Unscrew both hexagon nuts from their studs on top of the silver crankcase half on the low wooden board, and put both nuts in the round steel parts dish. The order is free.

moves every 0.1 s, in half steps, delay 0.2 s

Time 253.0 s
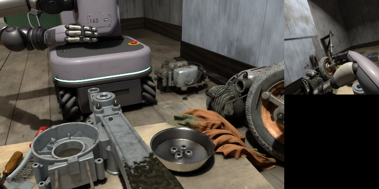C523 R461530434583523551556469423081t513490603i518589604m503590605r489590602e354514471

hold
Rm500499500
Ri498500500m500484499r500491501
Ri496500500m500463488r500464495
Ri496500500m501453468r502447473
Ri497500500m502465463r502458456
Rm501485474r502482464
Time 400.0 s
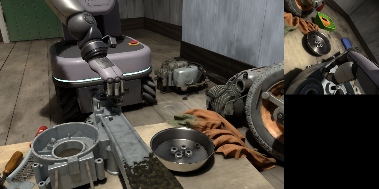C523 R483565393500600500579500439003t514528605i513550605m505537555r492535549e420464427

R500500497500356500500
R501500499500362500500t498507498r500501499
R500498500500392500500
R500498500500434500500t498505498i501495498
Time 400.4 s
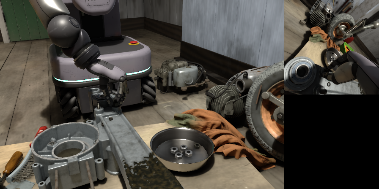C523 R483565393500600500599500514003t514528605i513550605m505537555r492535549e425471426

R500498500500508500500t500501500i501498500r500499500
R500500500500574500500t501499500i500500499r500499501
R499498501500622500500t501497500i500501500
R499498501500644500500t500496500i499503500
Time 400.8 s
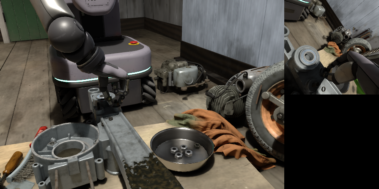C523 R483565393500600500590500543003t513528605i513551606m505537555r492535548e427473425

R497498503500650500500
R497498503499652501500
R497498503499652501500m500500501r500500501e494488503
R496498501499652501500m500500504r500499503
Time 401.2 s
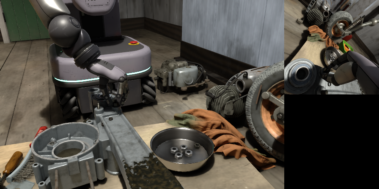C523 R483565393501600501595500468009t513524605i513554606m505537555r492535549e420465427

R496498501500650503500r500499504
R496498501500650503500t499500500m500500503r500499504
R499498501500650503500m500501503r500500503e581530502
R499498501499652501500m500500502r500500502
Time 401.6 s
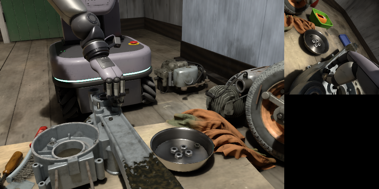C523 R483565393501600501540500408009t513524605i513555606m505537558r492534552e425465427

R500498503499652501500m500500502
R500500503499652501500m500500502r500500501
R500500503500650503500
R500500503501642501500
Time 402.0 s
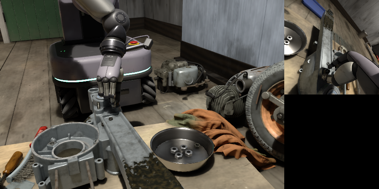C523 R483564393501600500459501409009t512524605i513555606m505537561r492534555e438472428

R499498504501604501500m500500501
hold
R500498503
R500498500500506500500
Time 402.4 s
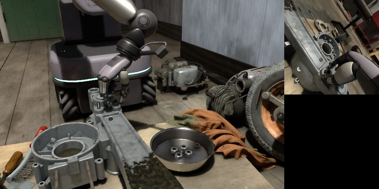C523 R483565393501600500409501458009t512524605i513555606m506537562r492534555e446481429

hold
R500498500
hold
R500498500499504501500t500506500i501494500
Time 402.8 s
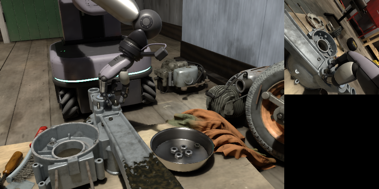C523 R483565393500600500407501464009t512524605i513555606m506537562r492534555e447482430

R500498500499512501500
R500498500500514500500t500502500i500498500
R500500500500508500500t501505498i501495498m500500499r500500499
R500500503500476500500t501508497i501493497m500500497r500500497
R499498501500430500500
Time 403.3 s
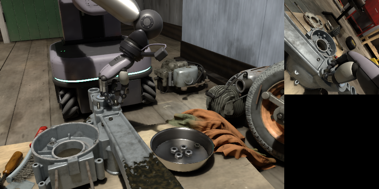C523 R483565393500600500405500469005t512527605i513551606m506537562r492534555e447483430

R499498501500388500500t501508498i501493498m500500497
R499498501500364500500m500500497r500500498
R497498503500354500500r500500498
R497498503500350500500
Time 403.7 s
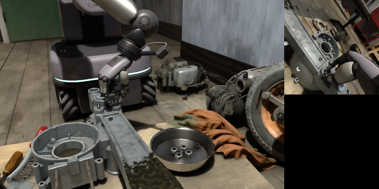C523 R483565393500600500423500436003t513527604i513549605m506537559r492534552e442475428

R497498500500350500500t500508498m500500497r500500498
R497498500500350500500
R499498499500350500500e414476495
R499498499500350500500t499508498i501494498m500500499r500501499
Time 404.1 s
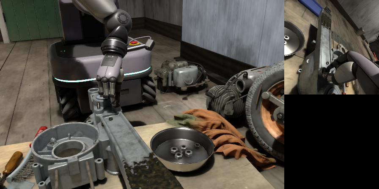C523 R483565393500600500494500400003t514527605i513549605m506537556r492534550e429467427

R499498499500350500500
R499498499500350500500
R500498497500350500500
R500498497500350500500
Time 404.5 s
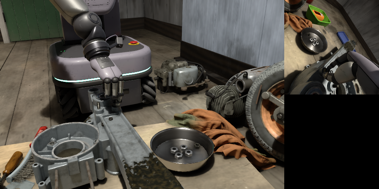C523 R483565393500600500569500428003t513528604i513550605m506537554r492535549e420464427

R500500497500350500500e537544492
R500500497500350500500
R501498499500370500500
R500498500500404500500
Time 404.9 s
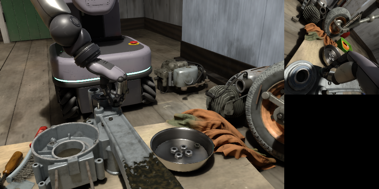C523 R483565393500600500600500502003t513528605i513550605m506537554r492535549e424469426

R500498500500468500500t499503499i500496499
R499500501500542500500t500499500i500499500
R499498501500602500500t500498500i500501500
R499498501500636500500t500497500i500502500
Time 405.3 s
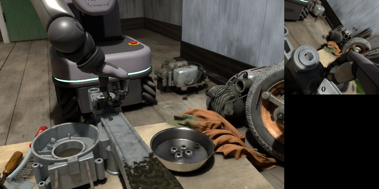C523 R483565393500600500588500547003t513529604i513551605m506537554r492535549e428474425

R499498501500648500500t500497500i500502500
R497498503500652500500
R497498503500652500500e482482504
R497498503499652501500
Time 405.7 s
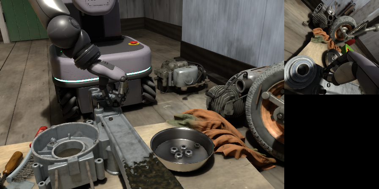C523 R483565393500600501598500478008t513525605i513553606m506537554r492535549e421465427

R496498501500650503500m500501503r500499503
R496498501500650503500i500501500m500500504r500499505e552518499
R497498500499650501500
R499500501499652501500r500500503
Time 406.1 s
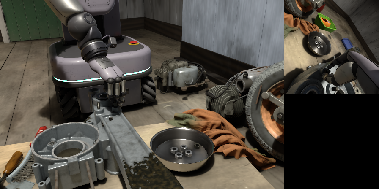C523 R483565393501600501549500413009t513524605i513554606m506538556r492534550e423465427

R500498503497652503500m500500502r500500502
R500498503500652503500
R500498503500650503500
R500498503501650501500m499500502
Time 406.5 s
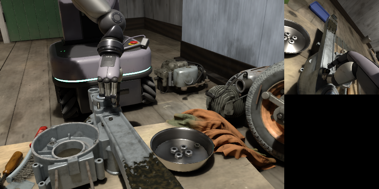C523 R483565393501600500469500405009t513524605i513555606m506537559r492534555e436471427

R500500503501626501500
R500500506501582501500
Rm500500501
R500498503
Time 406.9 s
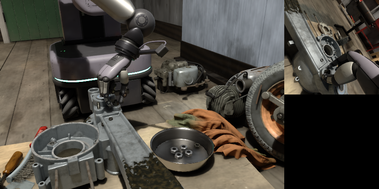C523 R483565393500600500411500454009t513524605i513555606m505537561r492534555e446481429

hold
hold
R500498500500504500500t500504500i500494500
R500498500500508500500t500505500
Rt499505500
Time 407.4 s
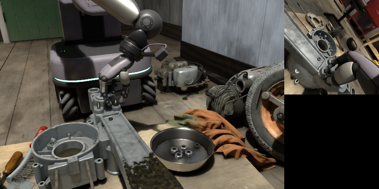C523 R483565393500600500407500464009t513524605i513555606m505537562r492534555e447482430

R500498500499494499500t500504499i501495498
R499498501499452499500t500507498i501492497m500500497r500500498
R499498501499408499500
R499498501500374500500t501508498i501491498r500500497
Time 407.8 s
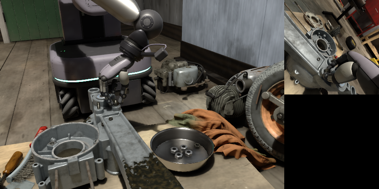C523 R483565393500600500406500465003t513528605i513550606m505537562r492534555e446481430

R499498501499358501500i501492498m500500497
R499498501500352500500r500500498
R499498501500352500500m500500497r500500498
R497498500500352500500e410464491
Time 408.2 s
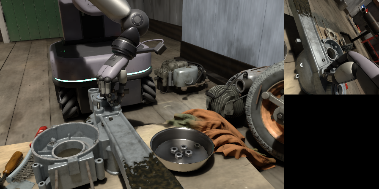C523 R483565393500600500448500415003t513527605i513549606m505537558r492534552e437471428

R497498500500352500500t500508498i501494498m500500498r500501498
R497498500500352500500t499507498
R499500499500352500500
R499498499500352500500
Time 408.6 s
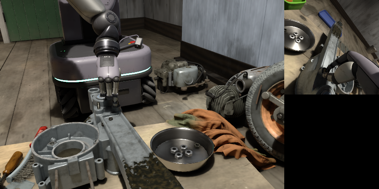C523 R483565393500600500526500403003t514528605i513549606m505537555r492534549e424466427

R500498497500352500500
R500498497500352500500t499508497i501492497
R500500497500352500500r500501499
R500498497500352500500e545554489
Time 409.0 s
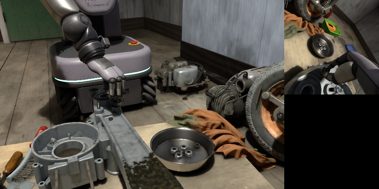C523 R483565393500600500588500453003t514528605i513550606m505537555r492535549e421465427

R501498499500358500500t499508498
R500498500500388500500
R501498501500432500500t499505499i501493498
R500498500500506500500t500501499i501497499
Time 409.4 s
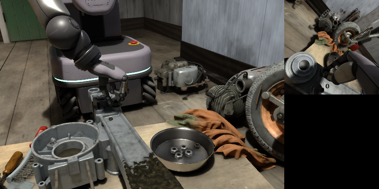C523 R483565393500600500595500531003t514529604i513551606m505537555r492536548e428473425

R499498501500574500500t500499500i500501500
R499498501500622500500t500498500i500502500
R499498501500644500500t500497500i499503500
R500498503500650500500
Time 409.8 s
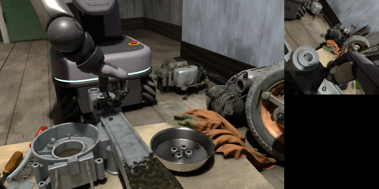C523 R483565393500600500596500528004t514528604i513552606m505537555r492536548e425470426

R497498503500652500500t501498500
R497498503499652501500e489492503
R496498501499652501500i500501500
R496498501500650503500t499500500m500500502r500499504
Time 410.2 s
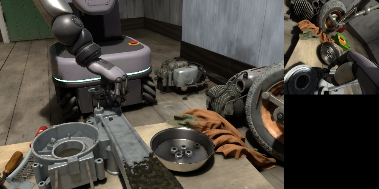C523 R483565393501600501586500449009t514525604i512554606m505537555r492536548e420464427

R497498503500650503500
R497498503499650501500r500499504e581528502
R499498501497652503500i500499500m500500502r500499503
R499498501497652503500r500499503
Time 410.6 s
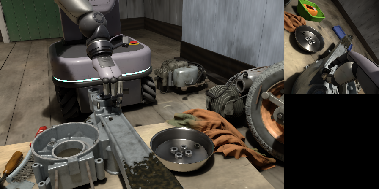C523 R483565393501600501520501402009t513524604i513555606m505537556r492535552e428467427

R501498501500650503500m500500502
R500500503501650501500m500500502
R500500503501642501500
R499500504501604501500m500500502
